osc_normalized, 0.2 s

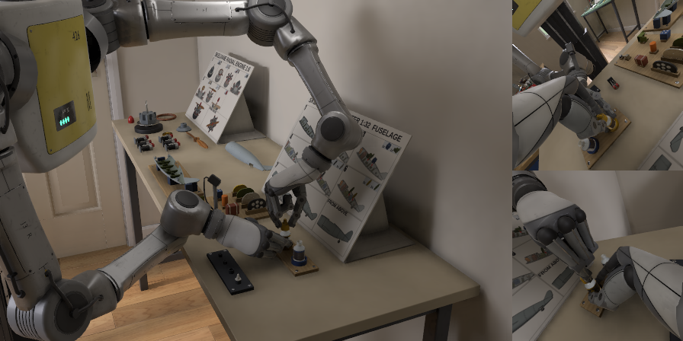R 512 109 28, 63 60 -50, 69 -73 0, 9, tips 15 32 134, 17 65 135, 7 49 67, -11 47 60. L 515 114 72, 1 -1 -100, 98 21 0, 5, tips 16 -35 134, 17 -63 135, 7 -49 68, -11 -47 60. Base. Camera 561 -902 597, -10 92 -37, 100 10 -2

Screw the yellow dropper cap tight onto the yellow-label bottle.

[0.000, 0.000, 0.000, 0.000, 0.000, 0.000, 1.00, 0.000, 0.000, 0.000, 0.000, 0.000, 0.000, 0.000, 0.000, 0.000, 0.000, 0.000, 0.000, 0.000, 0.004, 0.000, 0.003, 0.003, -0.617, 1.00, 0.000, 0.000, 0.000, 0.000, 0.000, 0.000, 0.000, 0.000, 0.000, 0.000, 0.000, 0.000, 0.000, 0.000, 0.000]
